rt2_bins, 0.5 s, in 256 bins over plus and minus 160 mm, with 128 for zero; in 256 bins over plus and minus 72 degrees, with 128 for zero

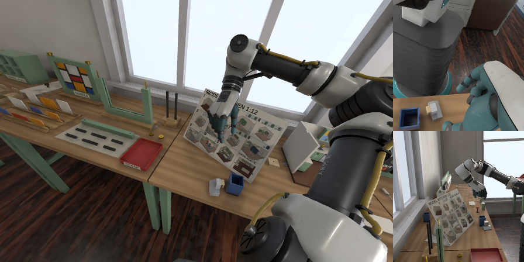R 286 -398 248, -33 -8 -94, -3 100 -7, 34, tips 15 13 124, 15 79 125, 6 44 74, -10 40 66, -21 39 59. Base. Head -45 30. Camera 145 -70 503, 51 -61 -60, -70 -71 13

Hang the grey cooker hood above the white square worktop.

0 105 145 63 131 134 174 203 128 133 127 128 122 127 128 128 128 128 128 127 128 128 127 128 128 128 128 128
